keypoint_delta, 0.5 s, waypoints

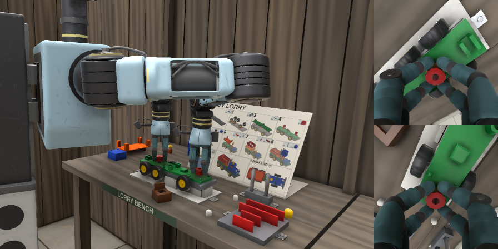R 54 304 909, 0 100 0, 24 0 97, 3, tips 19 -9 131, 19 10 131, -19 10 131, -19 -11 131. L -83 306 1032, 0 100 0, -10 0 100, 3, tips 19 9 131, 19 -11 131, -19 -10 131, -19 10 131. Base. Camera 389, 1 18 98, 100 -4 0

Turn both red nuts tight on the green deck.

R500501501486499518512499477t500514494i500483493m500482492r500516493 L501501500519499485480499516t500474485i500536476m500535477r500465476 B500500500
